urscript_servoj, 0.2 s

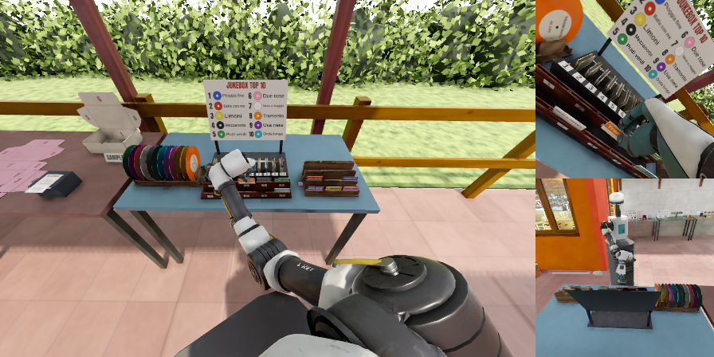R joints 34 -6 80 -32 -79 26, 599 -267 124, 0 -15 -99, 87 -50 7, 0, tips 15 40 124, 24 53 125, 6 52 126, -10 43 56, -22 42 51. Torso joints 355. Base. Head -32 43. Camera 76 -52 680, 60 -38 -70, -52 -85 1
servoj([0.5923, -0.1060, 1.3892, -0.5521, -1.3731, 0.4560])
rq_move(255)
set_thumb([0.015, 0.040, 0.124])
set_index([0.024, 0.053, 0.125])
set_middle([0.006, 0.052, 0.126])
set_ring([-0.010, 0.043, 0.056])
set_little([-0.022, 0.042, 0.051])
set_torso([0.355])
set_base([0.000, 0.000, 0.0000])
set_head([-0.5502, 0.7513])

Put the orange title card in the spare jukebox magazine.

servoj([0.5949, -0.1098, 1.3847, -0.5569, -1.3719, 0.4572])
set_thumb([0.015, 0.050, 0.120])
set_index([0.023, 0.050, 0.123])
set_middle([0.006, 0.045, 0.122])
set_base([0.000, 0.000, 0.0003])
